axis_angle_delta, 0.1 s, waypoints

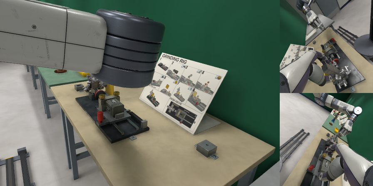R 423 161 233, -7 6 -100, -17 98 7, 71, tips 15 4 124, 23 90 126, 6 90 125, -10 41 66, -22 39 59. L 425 474 220, 0 -1 -100, -26 97 -1, 40, tips 16 -19 124, 24 -74 126, 7 -74 125, -10 -40 66, -21 -39 60. Base. Camera 328 -535 466, 32 87 -38, 94 -33 4

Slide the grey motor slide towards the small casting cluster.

right position: -0.9 1.0 -0.5; rotation: -0.43 -0.58 0.69 6.5; gripper: 7.1; thumb: 0.0 0.0 0.0; index: 0.0 0.0 0.0; middle: 0.0 0.0 0.0; ring: 0.0 0.0 0.0; little: 0.0 0.0 0.0
left position: 0.0 0.0 0.0; rotation: 0.12 0.53 0.84 0.7; gripper: 4.0; thumb: 0.0 0.0 0.0; index: 0.0 -0.1 -0.1; middle: 0.0 -0.1 0.0; ring: 0.0 0.0 0.0; little: 0.0 -0.1 -0.1
base: 0.0 0.0 0.0
